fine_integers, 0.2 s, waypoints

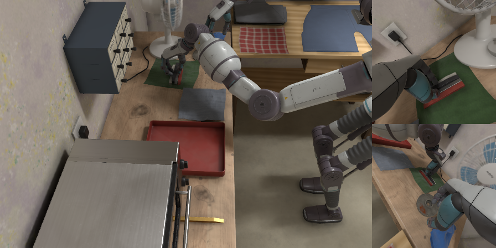R 661 -380 934, 0 -1 -100, 89 45 0, 47, tips 21 24 153, 30 92 155, 6 92 155. L 869 -181 854, 0 1 -100, -100 5 0, 15, tips 21 -37 153, 29 -72 155, 5 -73 155. Base. Camera 677 1075 1855, 8 -67 -74, -100 -7 -4
66144,-37975,93368,16425,26739,-118,4690,2117,2442,15293,2993,9163,15454,597,9180,15476,86914,-18071,85388,-21671,22707,89,1482,2120,-3743,15306,2910,-7219,15503,509,-7312,15500,0,0,0

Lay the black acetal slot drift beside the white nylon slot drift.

66145,-37974,93370,16425,26738,-118,4678,2128,2416,15295,2990,9169,15451,600,9187,15472,86915,-18072,85389,-21671,22707,87,3069,2120,-3143,15306,2910,-8219,15403,507,-8154,15441,8,2,-1
